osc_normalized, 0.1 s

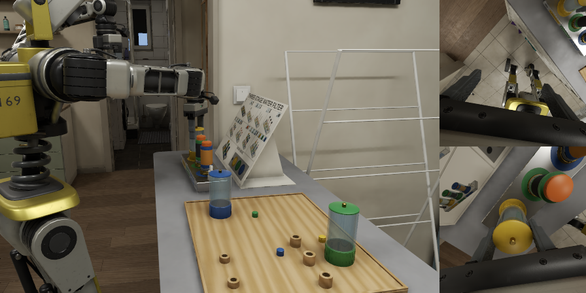R 556 2 130, 0 0 -100, -92 -39 0, 57. L 320 180 361, 0 0 -100, 0 -100 0, 110. Base. Camera -294 -958 414, 69 68 -25, 70 -71 0

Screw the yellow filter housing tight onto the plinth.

[0.000, 0.000, 0.000, 0.000, 0.000, -0.346, 0.09, 0.000, 0.000, 0.000, 0.000, 0.000, 0.000, -1.00, 0.000, 0.000, 0.000]
